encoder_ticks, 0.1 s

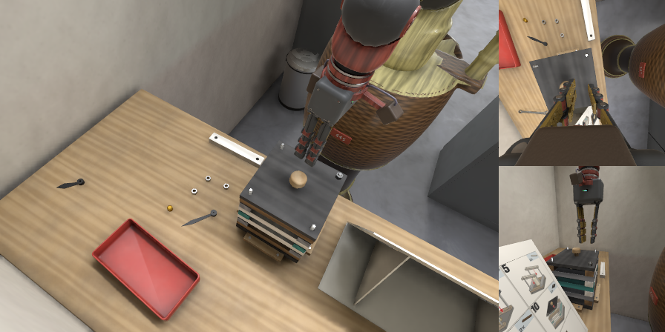R joints 1 -6 37 112 -2 36 94, 443 -11 249, 0 -2 -100, -100 6 0, 27. Torso joints 363. Base. Camera 813 66 695, -48 -27 -83, -60 80 8
2060,1984,2469,3325,2031,2460,3114,27,363,0,0,2048

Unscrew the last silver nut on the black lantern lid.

1980,1963,2481,3355,2041,2440,3373,27,363,0,0,2048
